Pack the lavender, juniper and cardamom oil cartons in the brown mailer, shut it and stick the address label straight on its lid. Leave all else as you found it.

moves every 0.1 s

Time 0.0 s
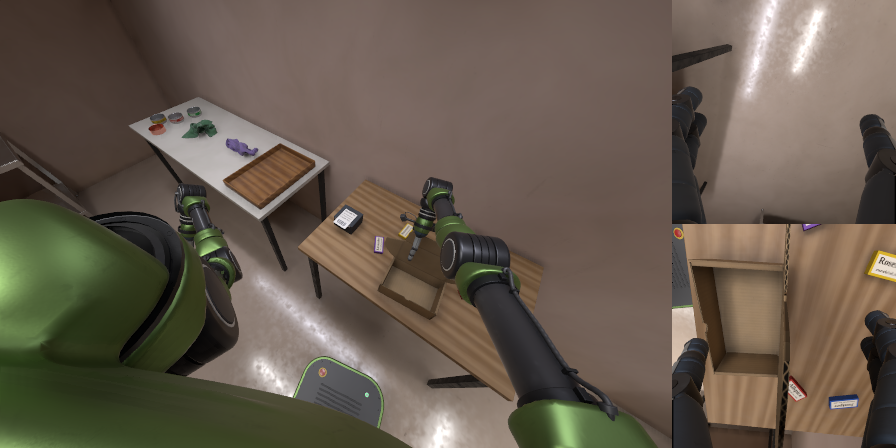C553 R578689370500600500538500592126t500425646i512574647m488574647e571604305 L368696371500600500462500408126t500575645i512426647m488426647e422637314

R500498496 L501499498
B501495495
B505483483
B509468467
B512455455
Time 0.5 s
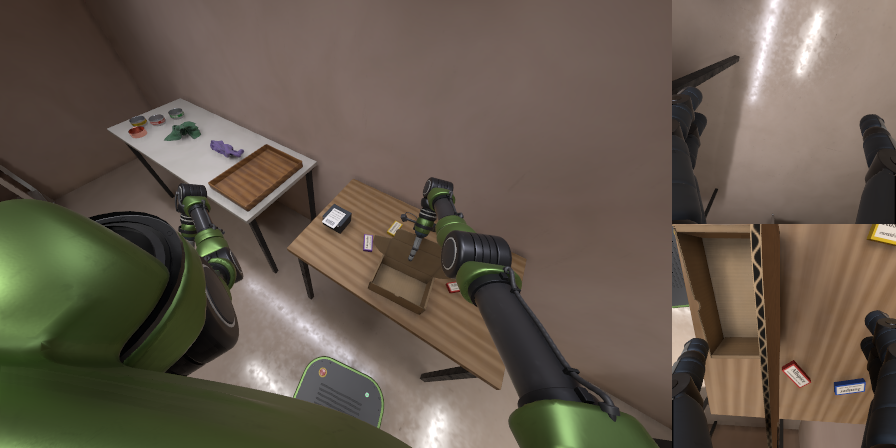C553 R581689369501600499538500592126t500425646i512574647m488574647e573603307 L372697370501600500462500408126t500575645i512426647m488426647e424637312

B513449449
B513450450
B511458457
B507471470
B503487487
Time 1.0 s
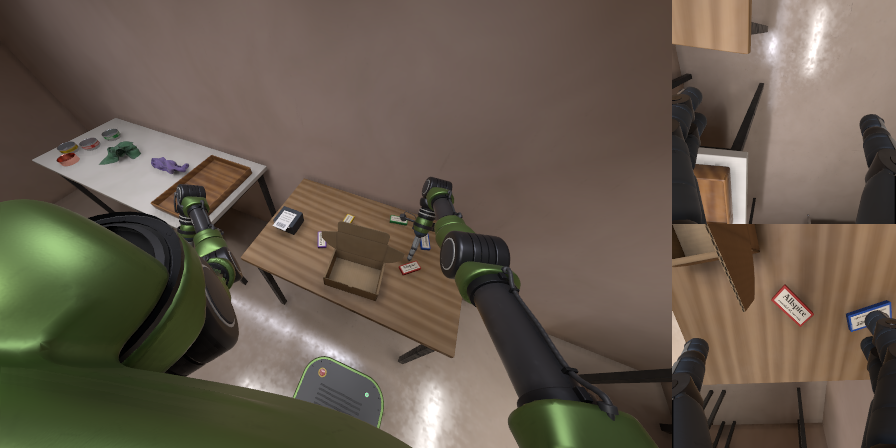C553 R575690370499600500538501592126t500425646i512574647m488574647e564603306 L365695370499600500462499408126t500575645i512426647m488426647e415637313

hold
hold
L498501502
hold
hold
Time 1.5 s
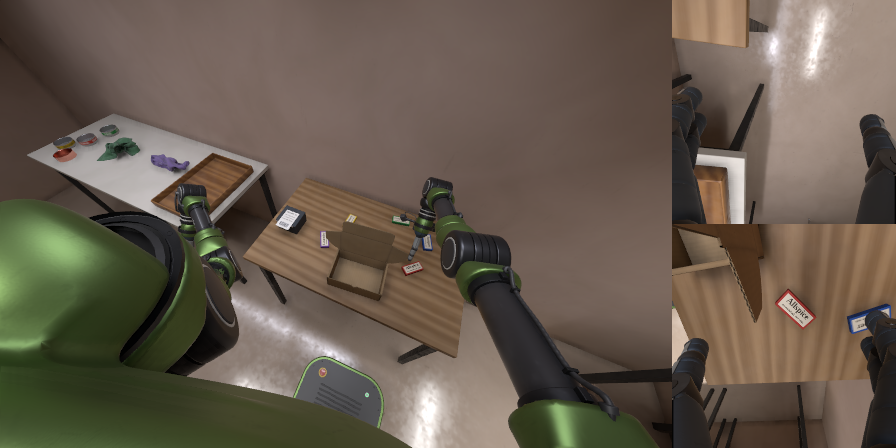C553 R579689369500600499538500592126t500425646i512574647m488574647e573603305 L370697371500600500462500408126t500575645i512426647m488426647e424637313

hold
hold
hold
hold
hold
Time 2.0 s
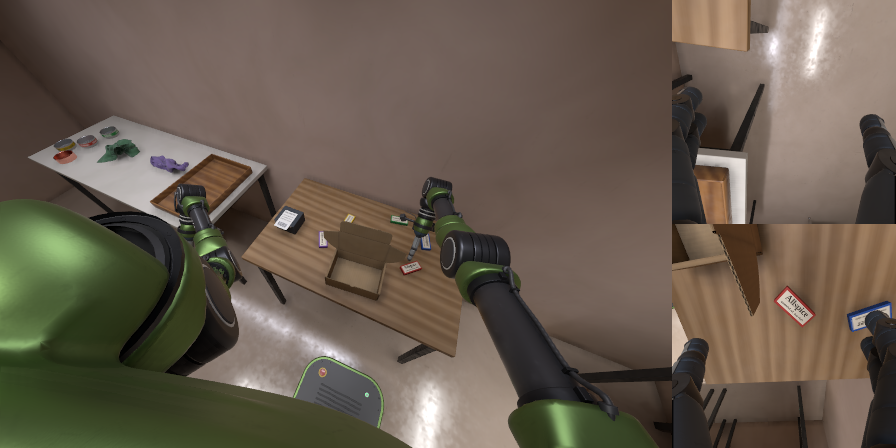C553 R578689370500600499538500592126t500425646i512574647m488574647e571603306 L368696371500600500462500408126t500575645i512426647m488426647e422637314

hold
hold
R508502497502501500500 L506503498502498501500t500497500i500504500m500504500
R514505497504503499500 L509511497505495501500t500488500i500512500m500512500
R525510498508505498500 L515524497508491501500t500488500i500512500m500512500
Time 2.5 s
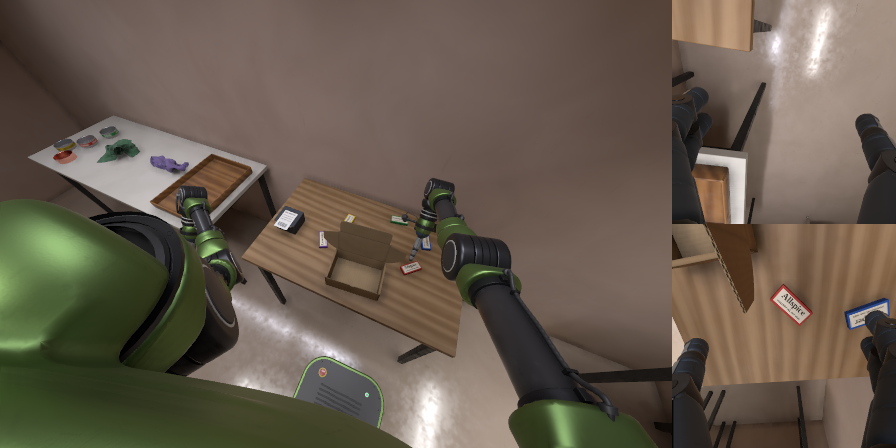C553 R580691370500600502540498592126t500425646i512574647m488574647e572605305 L370699370499600503465502407118t500568646i512434647m488434647e423638313

R535514497511507497500 L522533496512488501500t500489500i500511500m500511500
R546519498514510496500 L528540496514485501500t500489500i500511500m500511500
R552522498516510495500t500504500i500496500m500496500 L533542494515482502500t500489500i500511500m500511500
R550521498515507496500t500512500i500488500m500488500 L537540493514480501500t500489500i500511500m500511500
R542518498512501496500 L540536492513479501500t500489500i500511500m500511500
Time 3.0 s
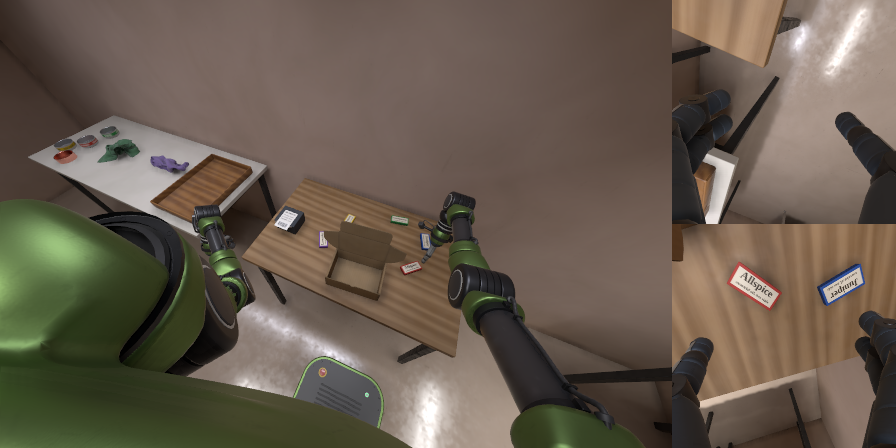C553 R599699371507598520550479584116t500432646i512566647m488566647e578620294 L382715370494598521487520403085t500552646i512450647m488450647e431646302

R530513496507493497500t500511499i500489499m500489499 L541530491511478499500t500499500i500500499m500500499
R520510493503485496500t500511499i500490499m500490499 L542526489508477498500t500491500i500507500m500507500
R514510488500479497500t500511500i500489500m500489500 L543522488507476498500t500498500i500503500m500503500
R512511485499476497500t500512500i500488500m500488500 L545518487505476497500t500496499i500505500m500505500
R512511482498476497500t500512500i500487500m500487500 L546515486505476497500t500494499i500506500m500506500
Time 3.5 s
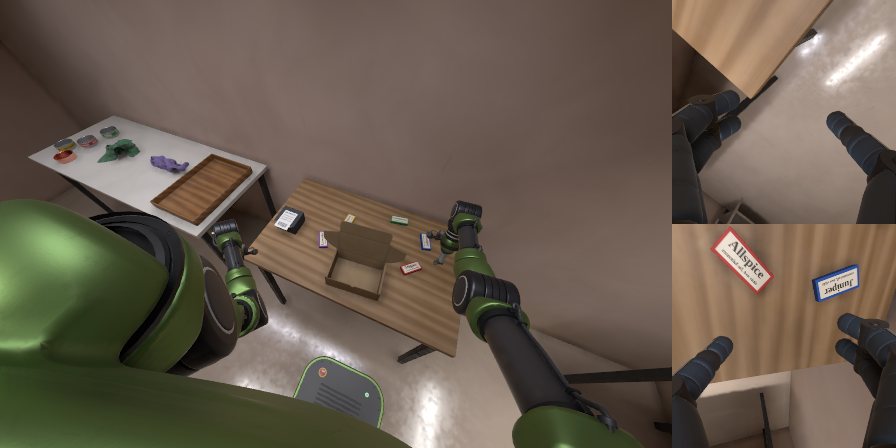C553 R607704368505597525527474593084t500449645i512550647m488550647e581622291 L399725366488595528519530407072t500545646i512456647m488456647e440653291

R513512479498476497500t500509500i500493500m500493500 L547512486504476496500t500479497i500516499m500516499
R513513477497476497500t500502500i500498500m500498500 L547509485503476496500t500494500i500505500m500505500
R512514476497476497500t500507500i500494500m500494500 L547507485502476495500t500504500i500497500m500497500
R512515476496476497500t500520498i500484499m500484499 L547504484501476494500t500511501
R511515475496476497500t500506500i500495500m500495500 L547502484500476494500
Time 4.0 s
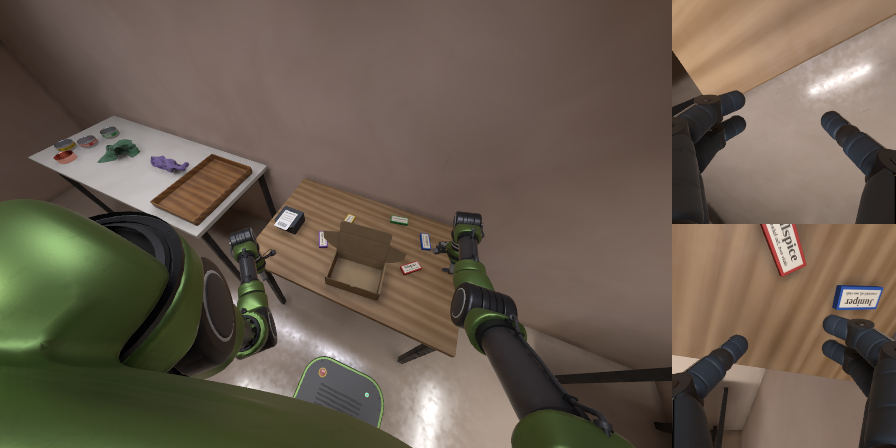C553 R612710359501597522493478597054t500465645i512537646m488537646e580628286 L418729361484595527552531420066t500542645i512459647m488459647e448656281

R511515474496476497500t500496500i500502500m500502500 L547500484498476493500
R512515473496476497500 L547498483497476493500
R512516473496476497500i500505500m500505500 L547495483496476492500
R512516473496476497500 L546493482496477492500
R512516473496476497500 L546492482495477492500
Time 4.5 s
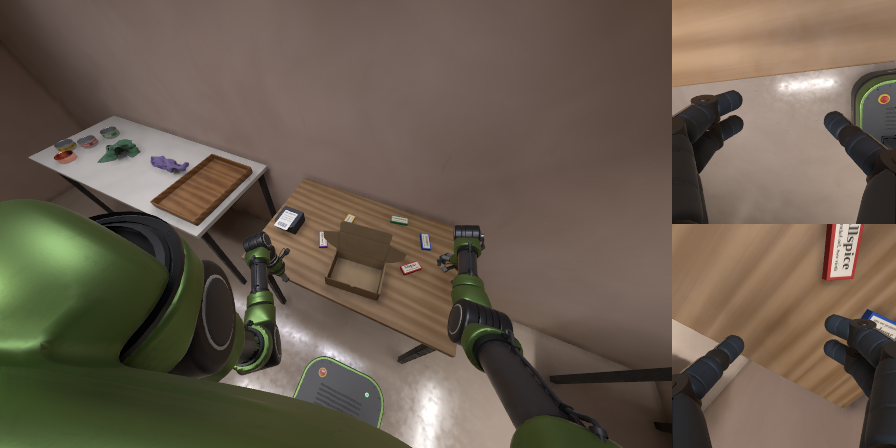C553 R617717349497599516460484590068t500457645i512542646m488542646e579635279 L438728354485597517578522441068t500543645i512458647m488458647e452658272

R511515473496476497500 L545491482494477492500
R511515472496476497500 L545490482494477491500
R511515472496476497500 L545489482494477491500
R511515472495476497500 L544489482494478491500
R511515472495476497500 L542489483494479491500
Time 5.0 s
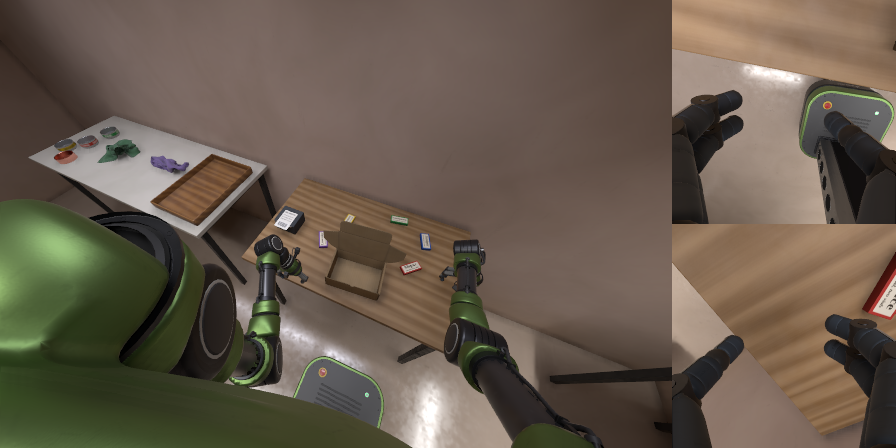C553 R621723338496600509431491572068t500457645i512542646m488542646e577642270 L456724347493600505595508468068t500543645i512458647m488458647e454658265

R511515472496476497500 L535491485495483492500
R511515472496476497500 L526492488496487494500
R511515473496476497500 L515495493497492496500
R510514473496477497500 L507497496
R509512476496480497500
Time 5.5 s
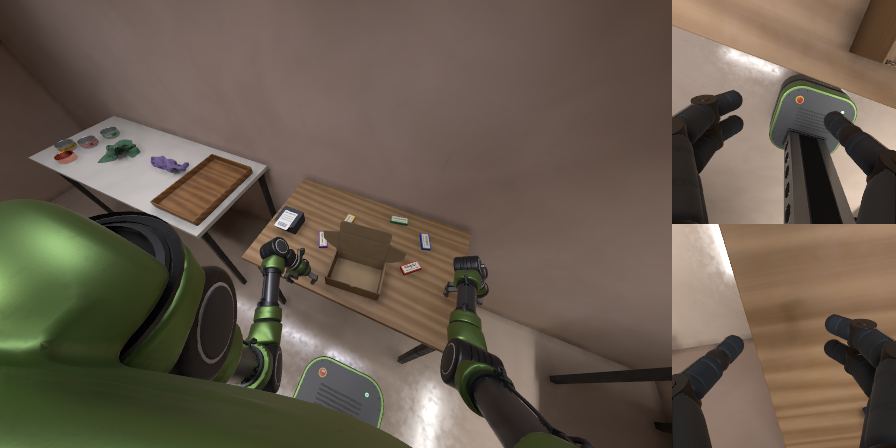C553 R626730327498600502411497545068t500457645i512542646m488542646e575648260 L465721343500600499598500483068t500543645i512458647m488458647e454658261

R507510480497484498500
R504506487498489498500
hold
hold
hold
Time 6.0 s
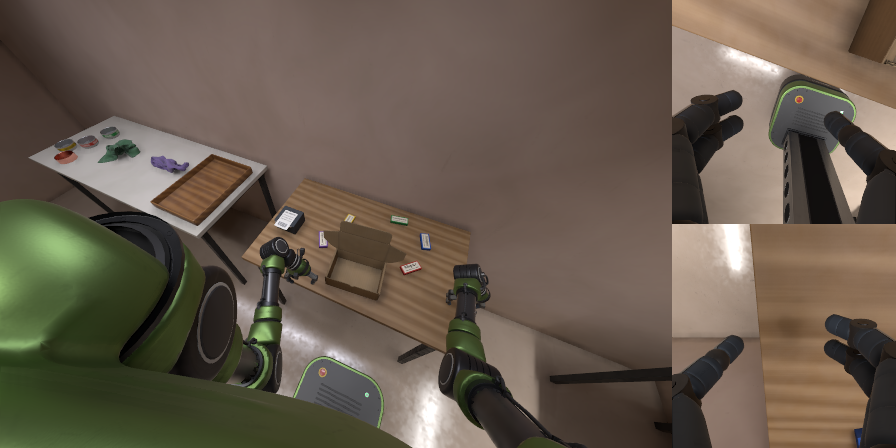C553 R627732323500600500406500533068t500457645i512542646m488542646e573650255 L465721343500600499598500483068t500543645i512458647m488458647e454658261

hold
hold
hold
R499499499
L499499498
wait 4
B505500503
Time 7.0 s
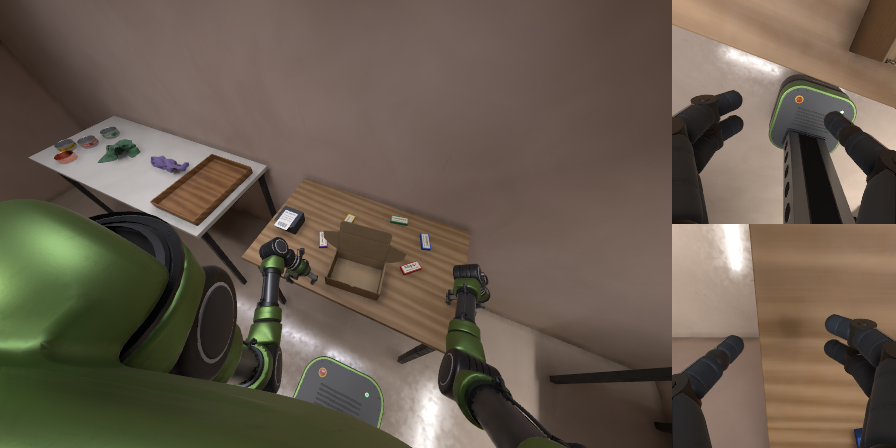C553 R627732323500600500406500534068t500457645i512542646m488542646e573650255 L465721343500600499598500483068t500543645i512458647m488458647e454658261

B514501508
R500499500 B525501513
B534501518
L501502504 B541502522
B547503525
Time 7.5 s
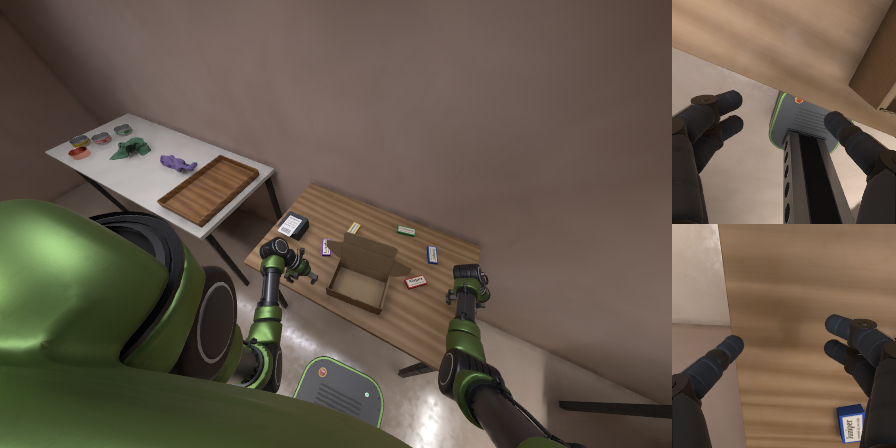C553 R627732323500600500406500534068t500457645i512542646m488542646e572650253 L465721344500600500598500483068t500543645i512458647m488458647e454658260

B551503527
B553503529
B553503529
B551503528
B548502526
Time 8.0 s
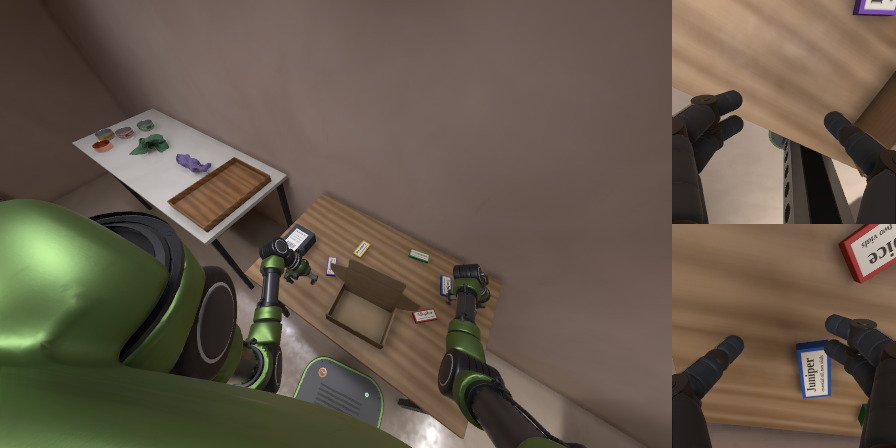C553 R627732322500600499406500534068t500457645i512542646m488542646e572650251 L465721343500600499598500483068t500543645i512458647m488458647e453658258

B542502523
B535502518
B526501514
B516501509
B506500504
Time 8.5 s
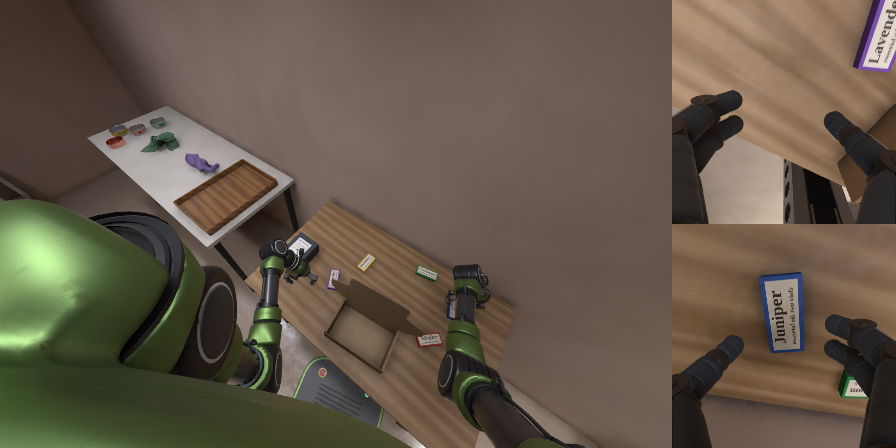C553 R627732321500600499406500534068t500457645i512542646m488542646e572650252 L464721342500600499598500483068t500543645i512458647m488458647e454658258

hold
hold
hold
hold
hold
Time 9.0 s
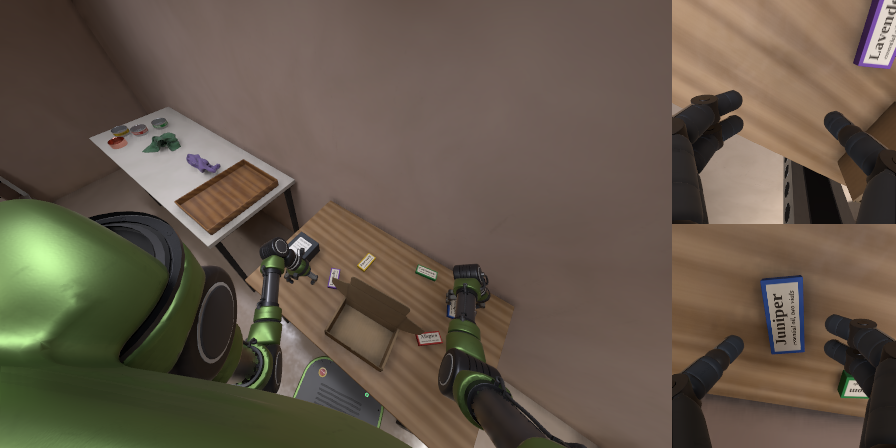C553 R627732323500600500406500534068t500457645i512542646m488542646e573650256 L465721344500600499598500483068t500543645i512458647m488458647e454658261

hold
hold
hold
R499503498 L506501501
R500509499 L513504505
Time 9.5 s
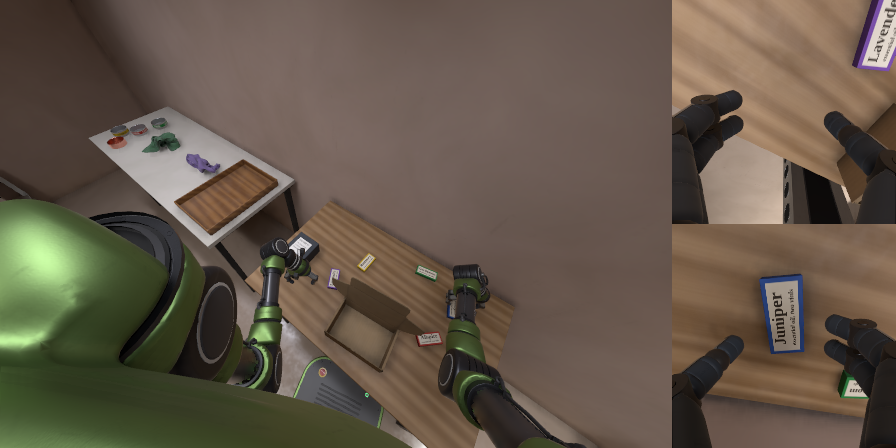C553 R627732323500600500406500534068t500457645i512542646m488542646e573650255 L466722344500600500598500483068t500543645i512458647m488458647e454658261

R500519501 L526508511
R500526501 L537512516
R499529501501501500500 L548515520
R499528500t500504500i500496500m500496500 L554517522
R499523499t500512500i500488500m500488500 L555517521501500499500
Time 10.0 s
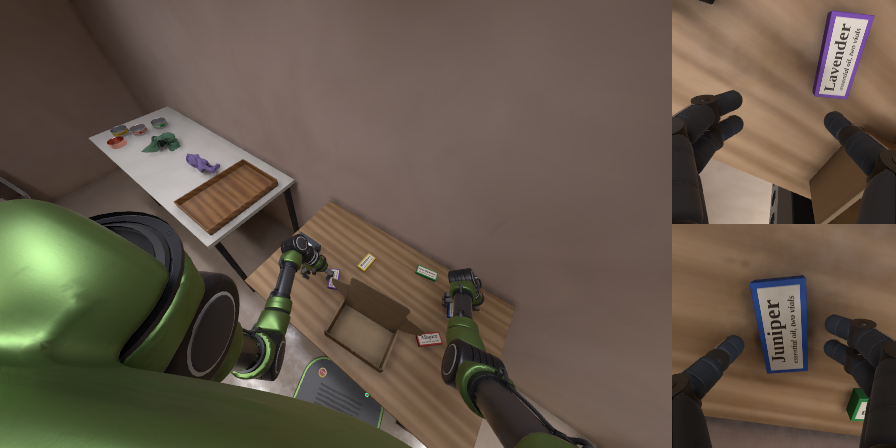C553 R627743323500600500406500534065t500458645i512540646m488540646e575648260 L483727351499600499598501483068t500543645i512458647m488458647e454658268

R499518499t500512500 L551515519
R499511499t500512500i500488500m500488500 L541511515
Rt500505500i500496500m500496500 L529508511
Rt500504499i500497499m500497499 L516504506
Rt500507498i500495499m500495499 L507502502
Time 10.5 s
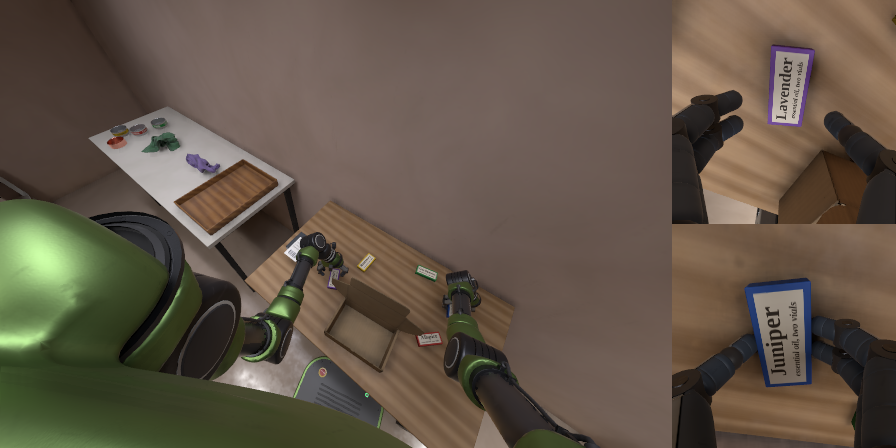C553 R627747323500600500406500534042t500470645i512529646m488529646e576646263 L497732357500600500598500483068t500543645i512458647m488458647e457657278

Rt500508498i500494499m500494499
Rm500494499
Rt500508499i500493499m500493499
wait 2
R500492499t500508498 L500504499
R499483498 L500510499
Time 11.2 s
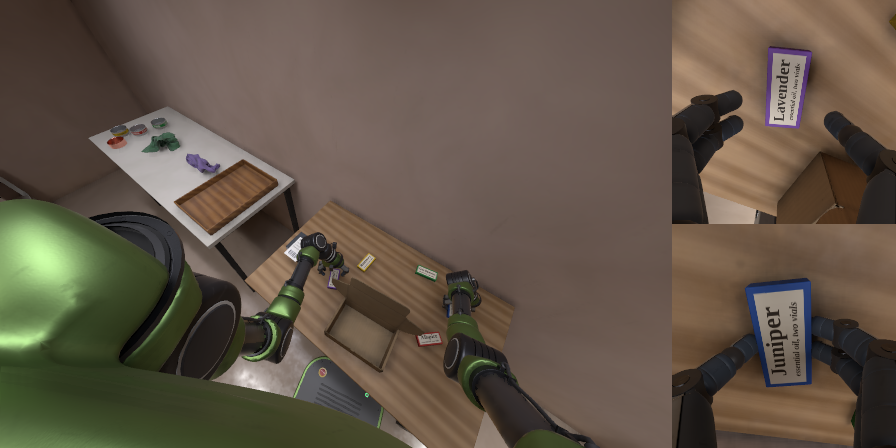C553 R627746323500600500406500535040t500471645i512528646m488529646e576646262 L497732357500600500598500483068t500543645i512458647m488458647e457657278

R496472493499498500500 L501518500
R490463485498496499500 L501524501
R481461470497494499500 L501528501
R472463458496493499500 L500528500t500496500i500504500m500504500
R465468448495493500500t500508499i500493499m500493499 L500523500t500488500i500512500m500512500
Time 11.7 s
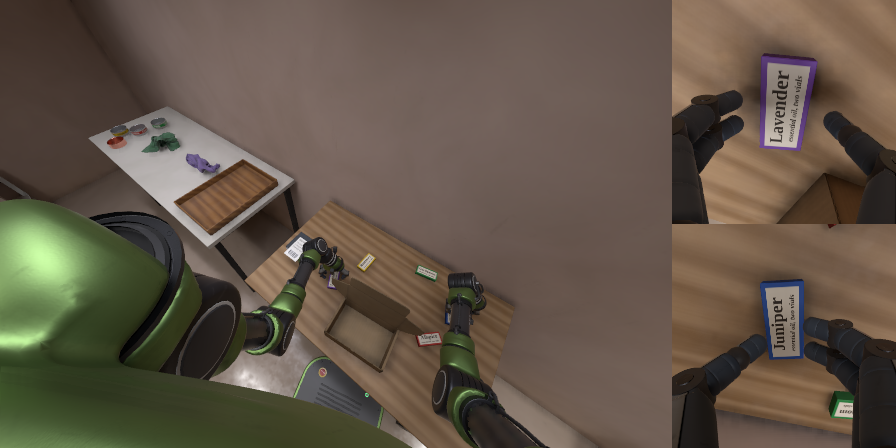C553 R621732314501600497404502528028t500478643i512523645m488523645e568654247 L498743357500600500598500483066t500542645i512459647m488459647e459656282

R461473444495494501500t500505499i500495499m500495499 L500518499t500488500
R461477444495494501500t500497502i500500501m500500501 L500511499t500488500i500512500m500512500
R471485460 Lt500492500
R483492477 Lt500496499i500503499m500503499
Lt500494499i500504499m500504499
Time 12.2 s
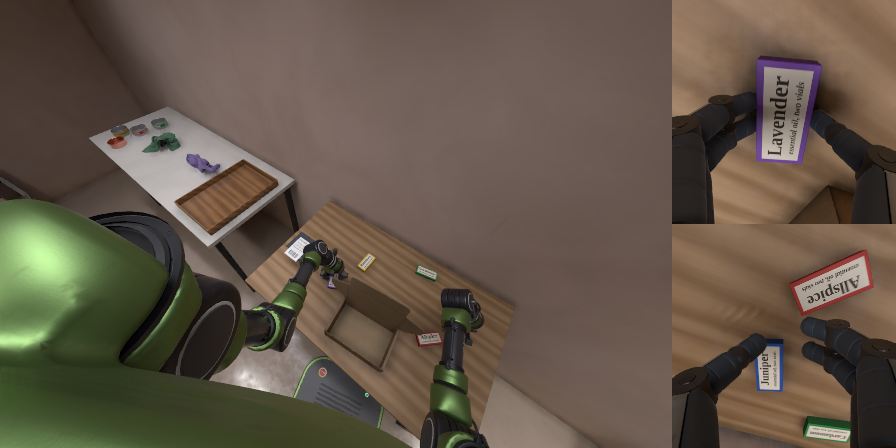C553 R609725297501600493403503522029t500476645i512522646m488522646e558658227 L498746358500600500598500483042t500530645i512470647m488470647e460656285

Lt500492498i500506499m500506499
Li500506499m500506499
Rt500498500i500503500m500503500 Lt500492498i500507499m500507499
R502501503501501500500t500490500i500511500m500511500 Lt500492498
R506503509t500481500i500519500m500519500 Li500507499m500507499
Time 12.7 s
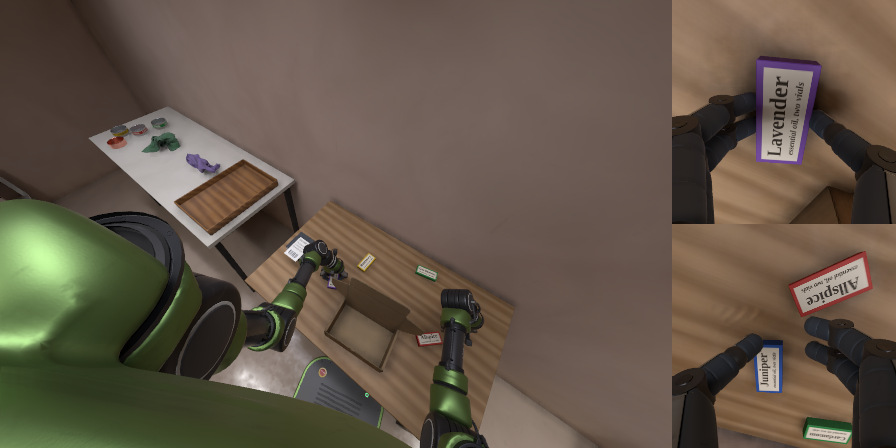C553 R609725298501600493403502522040t500471645i512528646m488528646e558658226 L498746358500600500598500483040t500528645i512471646m488471646e459656284

R514506520502503500500i500517500m500517500
R521510531503505500500
R527513538504506500500
R529514541505507500500
R525512537505506500500
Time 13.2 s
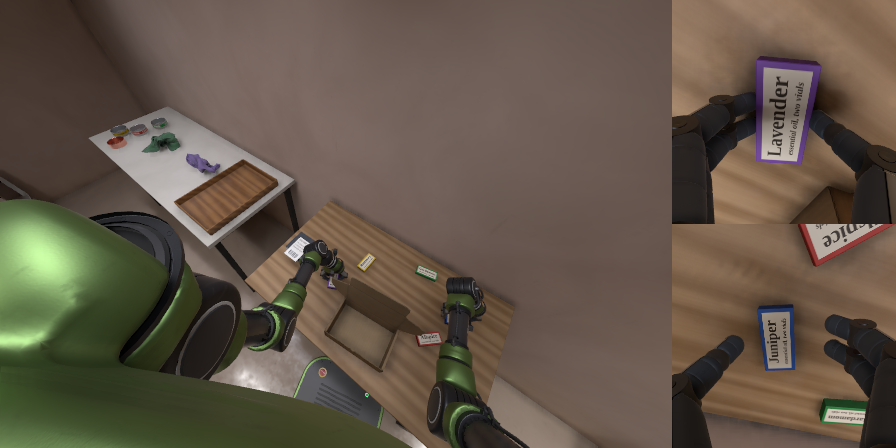C553 R618730311500600497404501530068t500457645i512542646m488542646e564656240 L498746358500600500598500483040t500528645i512471646m488471646e459656284

R519509528504505500500
R512505517
hold
R502500503
hold
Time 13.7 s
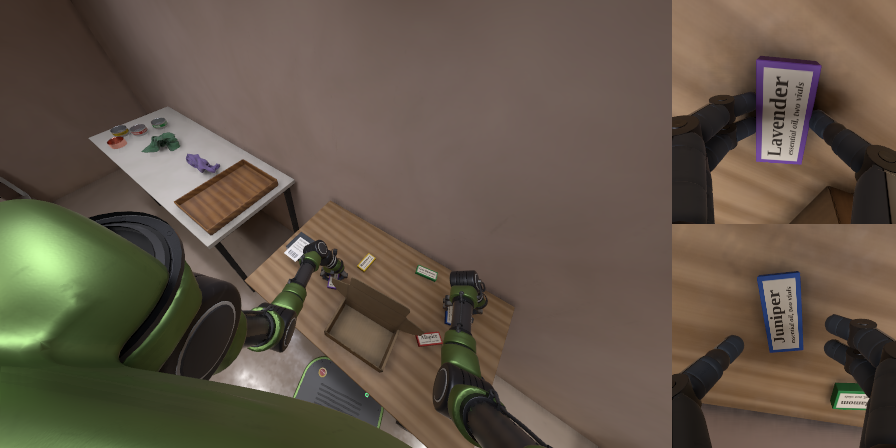C553 R623732317500600500406500533068t500457645i512542646m488542646e569653248 L498746357500600500598500483040t500528645i512471647m488471646e459656284

hold
hold
R500504499
R500509499
R500518499
R499524499501500500500
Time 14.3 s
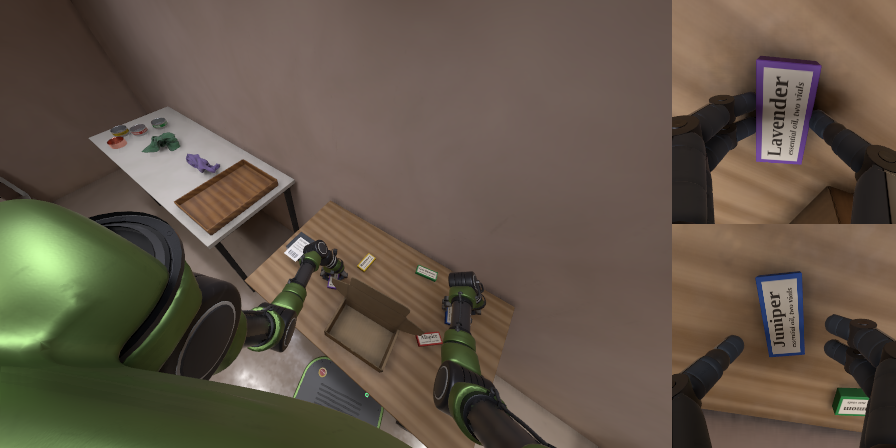C553 R623736317500600500406500533068t500457645i512542646m488542646e569653249 L498746358500600500598500483040t500528645i512471647m488471646e459656284

R499528499
R499527499t500504500i500496500m500496500
R499523499t500512500i500488500m500488500
R499518499t500512500
R500511499t500512500i500488500m500488500
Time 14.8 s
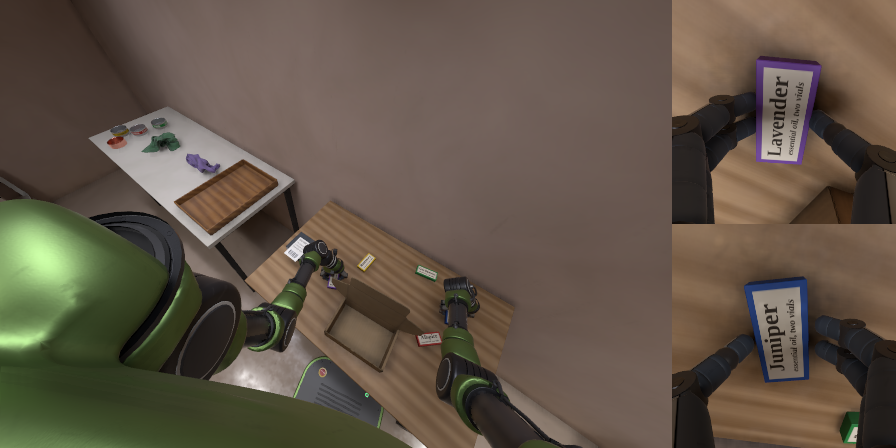C553 R623746317500600500406500533048t500467645i512532646m488532646e571651253 L498746357500600500598500483040t500528645i512471647m488471646e459656284

Rt500505500i500497500m500496500
Rt500504500i500497500m500497500
Rt500507498i500495499m500495499
Rt500510497i500492498m500493498
hold
Rt500509498i500492499m500492499
Rm500492499
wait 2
R499493500 L500493499t500491498i500508498m500508498
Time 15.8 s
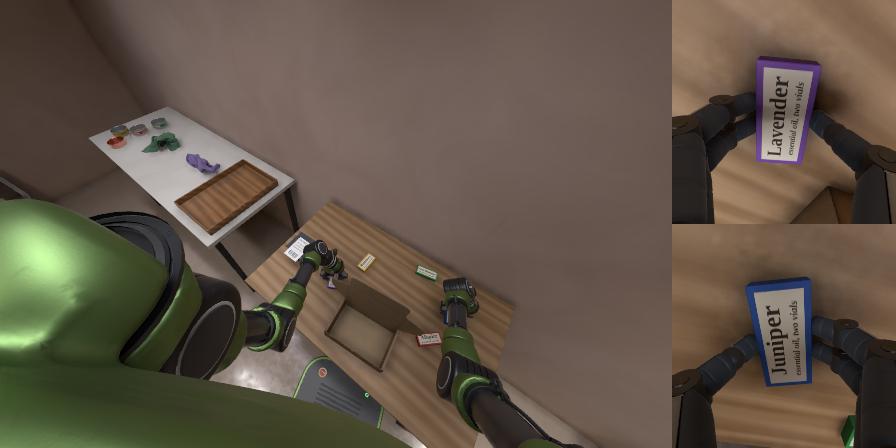C553 R623746317500600500406500533040t500471645i512529647m488529646e572651254 L498746357500600500598500483040t500528645i512471646m488471646e459656284

R499485499 L500486499500501500500
R496473495499498499500 L499482499503507499500
R492464487499496498500 L498481499505514498500
R483460475498494498500 L495485499507519497500
R475461462497493498500 L493488500508522497500
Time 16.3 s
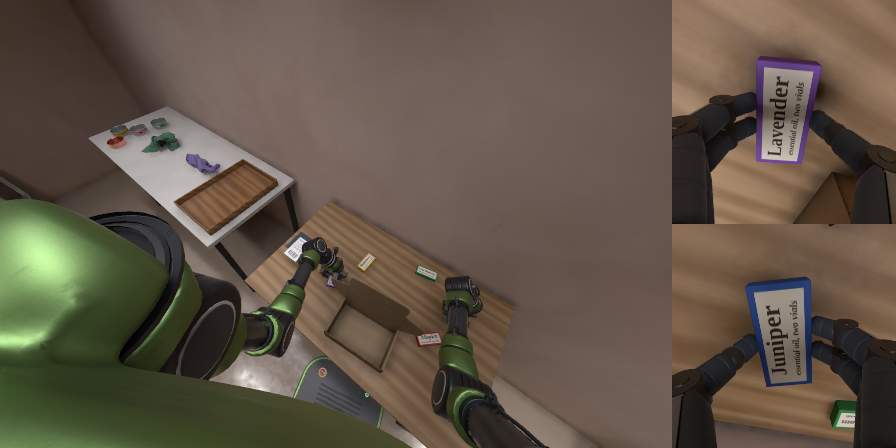C553 R620736314501600499404502529040t500471645i512529647m488529646e567654245 L497741357502600504596499471040t500528645i512471646m488471646e458656281

R468466453496494498500 L491491501509522497500
R464470449496494498500 L489491502509523497500
R461474447496495499500 L487492501508523497500
R460476447495495500500 L486492501508523498500
R458478448495495500500 L485493499508523498500
